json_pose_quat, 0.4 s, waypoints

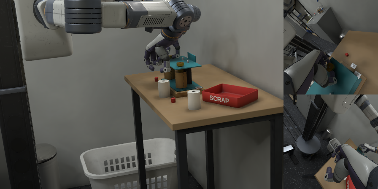R 372 -359 178, 0 0 -100, -40 92 0, 21, tips 16 21 107, 17 72 107, 6 44 74, -10 40 66, -21 39 59. L 544 102 113, 0 0 -100, 92 -40 0, 13, tips 17 -26 107, 18 -66 109, 6 -43 75, -10 -40 66, -21 -39 60. Base. Camera -4 -1795 540, 21 94 -28, 97 -24 -8
{"right": {"position": [0.372, -0.359, 0.178], "rotation": [0.001, 0.202, -0.979, 0.001], "gripper": 0.021, "thumb": [0.016, 0.021, 0.107], "index": [0.017, 0.072, 0.107], "middle": [0.006, 0.044, 0.074], "ring": [-0.010, 0.040, 0.066], "little": [-0.021, 0.039, 0.059]}, "left": {"position": [0.544, 0.102, 0.113], "rotation": [0.000, -0.835, -0.550, -0.001], "gripper": 0.013, "thumb": [0.017, -0.026, 0.107], "index": [0.018, -0.066, 0.109], "middle": [0.006, -0.043, 0.075], "ring": [-0.010, -0.040, 0.066], "little": [-0.021, -0.039, 0.060]}, "base": [0.000, 0.000, 0.000]}

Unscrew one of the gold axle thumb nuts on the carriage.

{"right": {"gripper": 0.022, "index": [0.016, 0.072, 0.107]}, "left": {"position": [0.544, 0.101, 0.112], "rotation": [0.001, -0.648, -0.762, -0.002], "gripper": 0.000, "thumb": [0.018, -0.036, 0.103], "index": [0.019, -0.056, 0.104], "middle": [0.006, -0.043, 0.070], "ring": [-0.010, -0.040, 0.062], "little": [-0.020, -0.039, 0.056]}}
